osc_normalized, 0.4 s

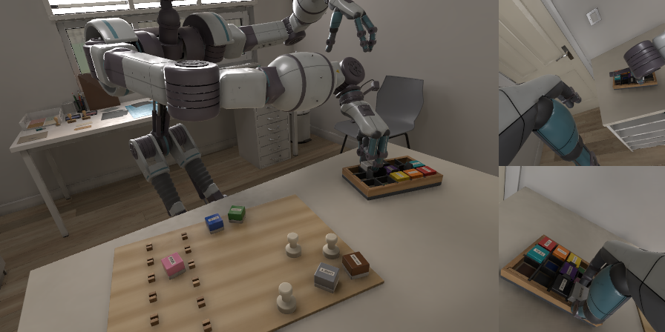R 793 153 51, 4 -3 -100, 83 -55 4, 18, tips 22 31 153, 23 83 155, 9 55 81. L 564 423 324, 0 0 -100, -100 0 0, 119, tips 22 14 152, 30 -130 154, 6 -130 154. Camera 1090 -558 425, -67 59 -44, 70 71 -10

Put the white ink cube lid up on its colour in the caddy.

[-0.001, -0.003, 0.066, 0.000, 0.000, 0.000, 0.54, 0.002, -0.048, -0.002, -0.007, 0.045, -0.005, 0.000, -0.003, 0.023, 0.000, 0.000, 0.000, 0.000, 0.000, 0.000, -1.00, 0.000, 0.000, 0.000, 0.000, 0.000, 0.000, 0.000, 0.000, 0.000]
